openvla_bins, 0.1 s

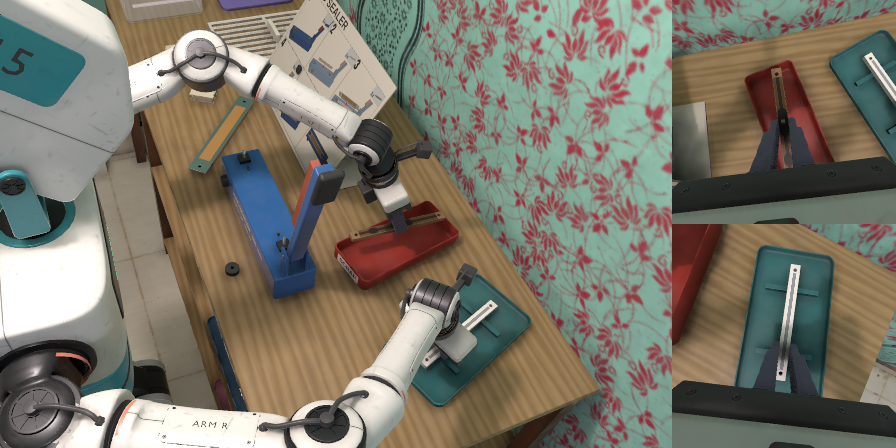R 190 223 1148, 19 42 89, 67 61 -43, 17. L 123 -3 1260, 25 51 82, 35 74 -57, 17. Base. Camera 1028, 10 -64 -76

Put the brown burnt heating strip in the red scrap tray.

128 128 128 128 128 128 0 128 129 128 128 128 128 1 128 128 128
